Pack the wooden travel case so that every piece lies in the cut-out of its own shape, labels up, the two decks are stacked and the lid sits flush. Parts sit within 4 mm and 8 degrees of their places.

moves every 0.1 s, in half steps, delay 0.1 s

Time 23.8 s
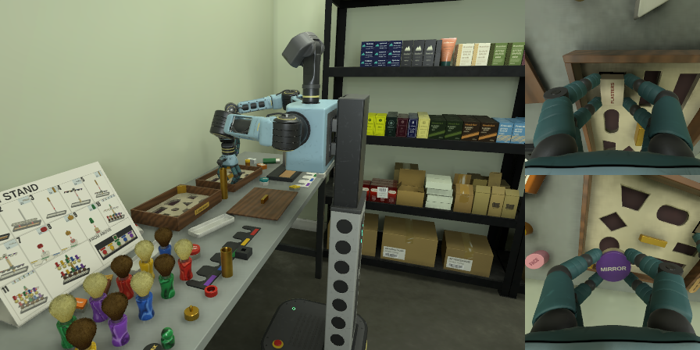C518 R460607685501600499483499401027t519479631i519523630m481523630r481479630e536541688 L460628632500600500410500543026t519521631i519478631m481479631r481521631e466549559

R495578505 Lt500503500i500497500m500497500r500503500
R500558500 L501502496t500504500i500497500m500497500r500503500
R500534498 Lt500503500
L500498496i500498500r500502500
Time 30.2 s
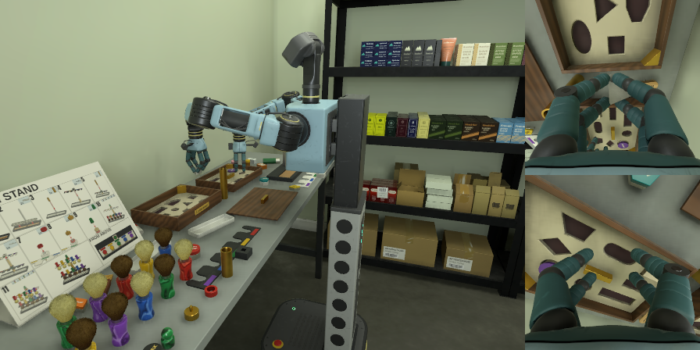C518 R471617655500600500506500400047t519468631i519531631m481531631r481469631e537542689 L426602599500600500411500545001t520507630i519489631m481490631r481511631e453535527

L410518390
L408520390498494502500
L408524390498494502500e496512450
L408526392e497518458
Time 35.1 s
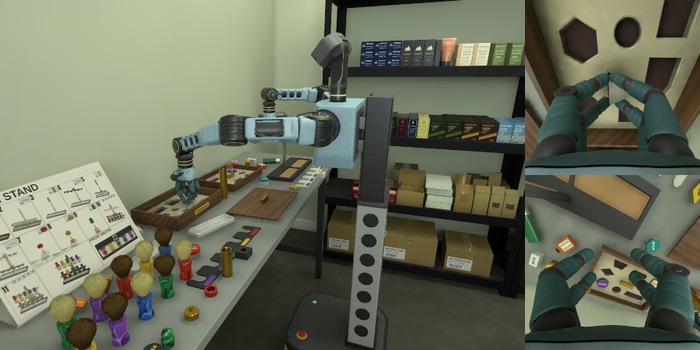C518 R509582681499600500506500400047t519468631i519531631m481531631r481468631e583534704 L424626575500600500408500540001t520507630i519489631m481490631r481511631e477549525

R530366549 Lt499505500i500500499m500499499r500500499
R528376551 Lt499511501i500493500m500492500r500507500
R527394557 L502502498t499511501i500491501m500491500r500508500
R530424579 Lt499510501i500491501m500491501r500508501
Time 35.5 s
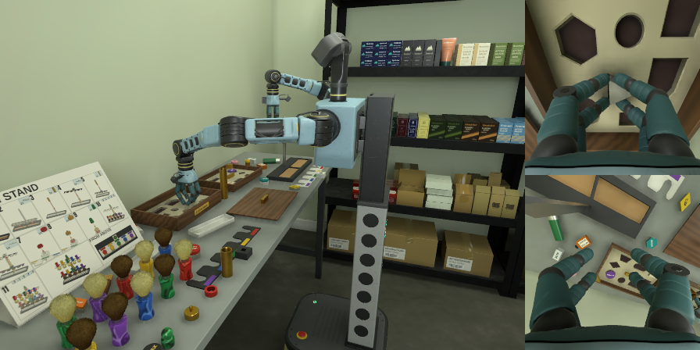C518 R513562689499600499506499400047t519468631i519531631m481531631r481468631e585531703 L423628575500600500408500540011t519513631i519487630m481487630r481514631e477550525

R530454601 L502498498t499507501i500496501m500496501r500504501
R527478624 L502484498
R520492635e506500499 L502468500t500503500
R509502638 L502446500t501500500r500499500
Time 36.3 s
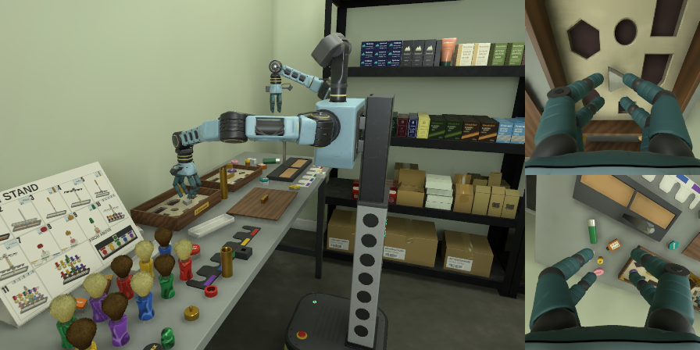C518 R517556722500600498506498400047t519468631i519531631m481531631r481468631e585531703 L423619575500600500408500540023t519520631i519481631m481481632r481519631e477545523

R490620550 L502500498
R490636537 L502510498
R491642529
R493644527
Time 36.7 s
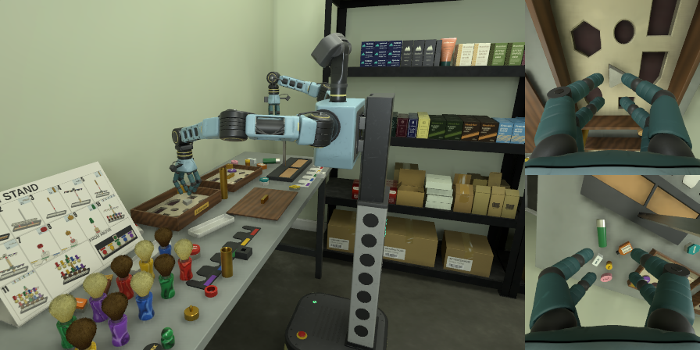C518 R515575732500600499506499400047t519468631i519531631m481531631r481468631e584537705 L423617575500600500409500541022t519519631i519481631m481481632r481519631e478545523

R493644523
R493644523
R491644523e476530501
R491638523
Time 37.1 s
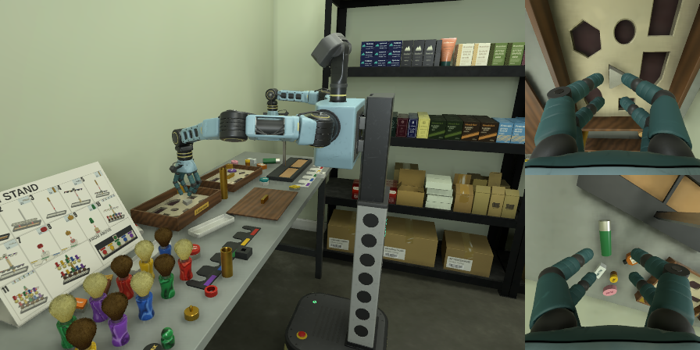C518 R514594736500600499506499400047t519468631i519531631m481531631r481468631e584542705 L423617575500600500409500541022t519519631i519481631m481481632r481519631e478545523

R493628521
R494604517
R496578513
R499548506
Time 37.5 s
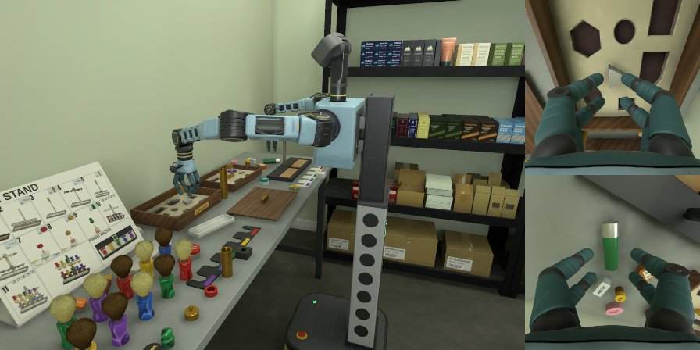C518 R512614740500600499506499400047t519468631i519531631m481531631r481468631e579546705 L423618575500600499409500541022t519519631i519481631m481481632r481519631e477545523

hold
hold
hold
hold
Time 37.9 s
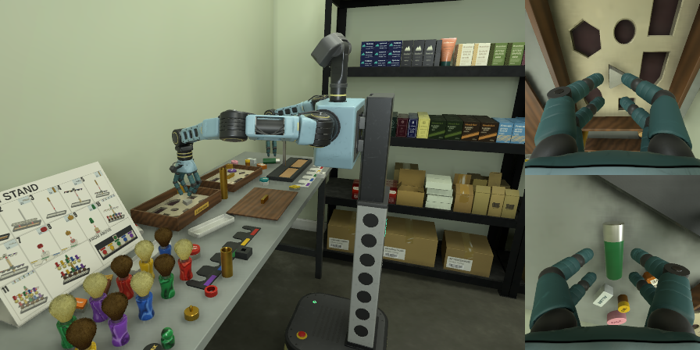C518 R512620741500600499506499400047t519468631i519531631m481531631r481468631e578548705 L423617575500600500409500541022t519519631i519481631m481481632r481519631e478545523

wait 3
L501500496
hold
hold
R501510496 L512490484502496500500t500508500i500492500m500492500r500508500
R501524494 L526480469502490500500
R503538494 L549470442500482500500
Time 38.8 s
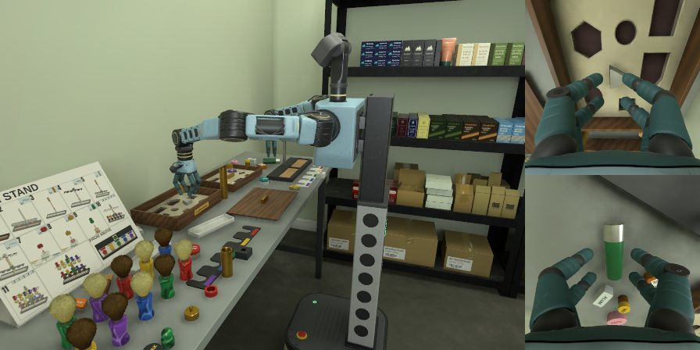C518 R511622741500600500506500400047t519468631i519531631m481531631r481468631e578549705 L425617573500600500408500539031t519524632i519476632m481477632r481523632e478544520

R503542494 L571464419500474500500
R503540496 L589464401500470500500e541466372
R503532496t500506499i500496500m500496500r500505500 L598464391500466498500e554472366
R501522496 L601468387500466498500
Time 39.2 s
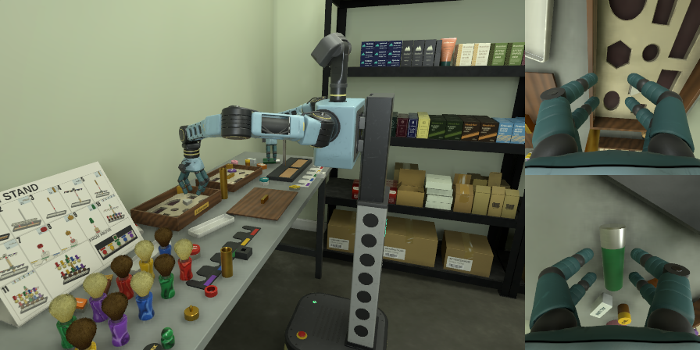C518 R512628740500600499506499400047t519468631i519531631m481531631r481468631e577550705 L434612562499600500404499528037t519527631i519473632m481473632r481526631e481540507

R501514496i500496500m500496500 L603468387500464496500
R502508498t500505500i500496500m500496500r500505500 L603470387500464496500
Ri500496500m500496500r500505500 L603472387500464496500
Rt500504500i500496500m500496500 L603474387500464496500
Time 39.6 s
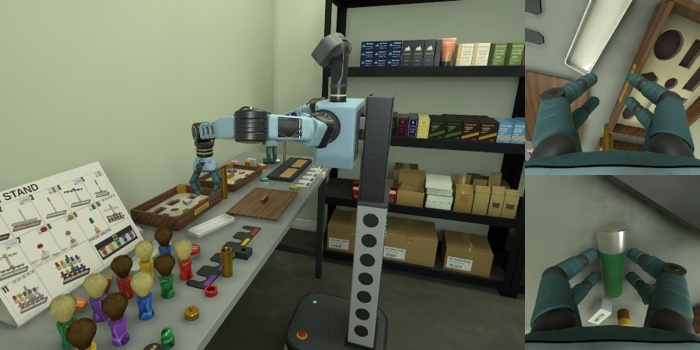C518 R512631740500600499506499400034t519476631i519526631m481527631r481475631e576552705 L451606543499600500400499507038t519527631i519473632m481473632r481526631e496540481

Rt500504500i500496500m500496500r500504500 L601476387500464498500
Rt500504500i500496500m500496500r500504500 L598478391500466498500
R500496498t500499500i500501500m500501500r500501500 L590480398500468498500
R500480498t500503499i500494499m500494499r500505499 L576484416498474496500
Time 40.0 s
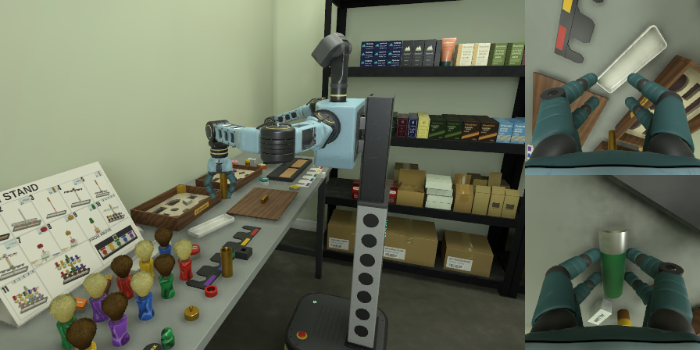C518 R512630740500600500506500400030t519478631i519525631m481524631r481477631e576552705 L465603528499600501400499491038t519527631i519473632m481473632r481526631e510547469

R500458500t500507498i500487497m500488497r500511497 L559488436498480496500
R502424500t500511497i500482495m500483495r500516495 L537494459
R503394496500498500500 L519496477498492498500
R509372489
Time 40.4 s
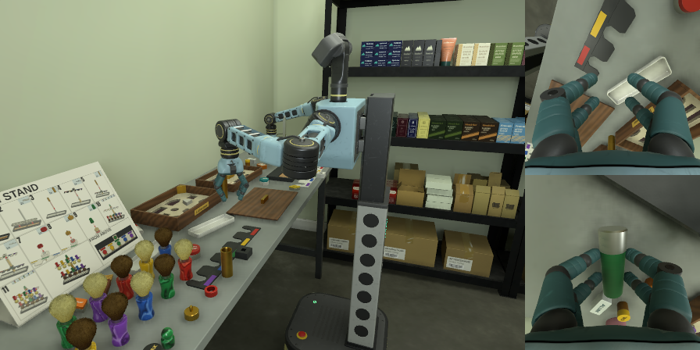C518 R512621740500600500506500400028t519479631i519523631m481523631r481478631e578549705 L473601518500600500402500480038t519527631i519473632m481473632r481527631e525556462

R516360480500496500500e533456504
R519356474500494500500 Le496506502
R522356469500494498500
R524356469500492498500
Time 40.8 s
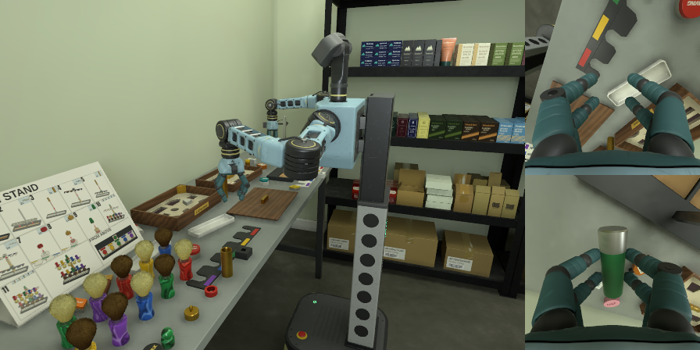C518 R514600737499600500508500400028t519479631i519523631m481523631r481478631e584542706 L474601518500600500402500479038t519527631i519473632m481473632r481527631e525557462

R524356469
R522354467498492498500
R522354467498492500500
R524356463498492498500
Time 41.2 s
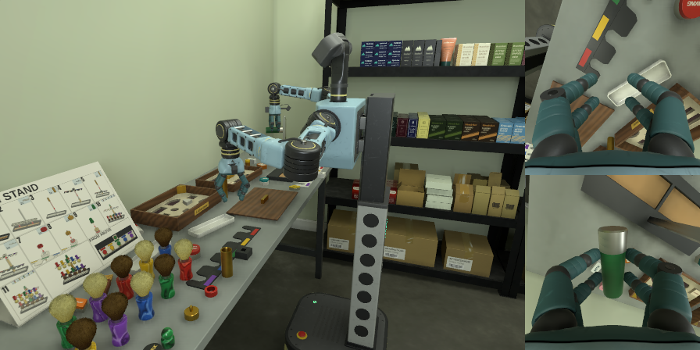C518 R517581733500600500511500401028t519479631i519523631m481523631r481478631e587539705 L474601518500600500402500479038t519527631i519473632m481473632r481527631e525557462

R525360461500492498500
R528370452500490498500
R533386442500486500500e511460491
R541418420500480500500e531468492
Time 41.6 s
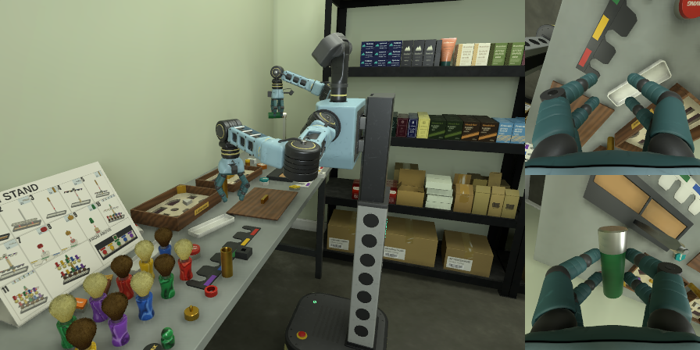C518 R521557726500600500517500401028t519479631i519523631m481523631r481478631e588533704 L474601518500600500402500479038t519527631i519473632m481473632r481527631e525557462

R548448401500474498500e551476492
R550474381498468498500e558488493
R548490367498464498500e552496494
R535498359498460498500e536498496
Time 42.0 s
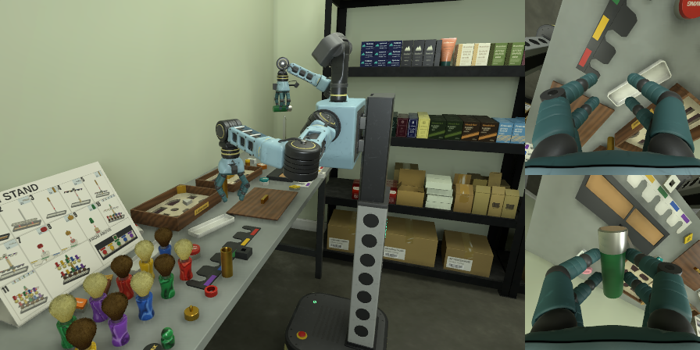C518 R527551712499600501529501404028t519479631i519523631m481523631r481478631e594530703 L474601518500600500402500479038t519527631i519473632m481473632r481527631e525557462

R521506356498456498500e518494496
R502524367498456498500
R487548381498458498500
R471574397496462499500
